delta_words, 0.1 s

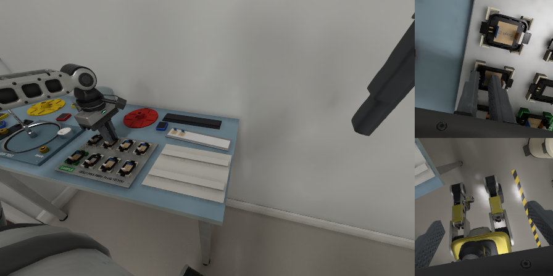R 184 73 81, 0 100 0, 91 0 -42, 110. L -336 373 418, 1 100 -1, -23 -1 -97, 14. Base. Head 25 42. Camera 407, 0 67 74, 100 0 0

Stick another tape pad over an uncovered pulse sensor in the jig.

L right 2 up 13 B500500500
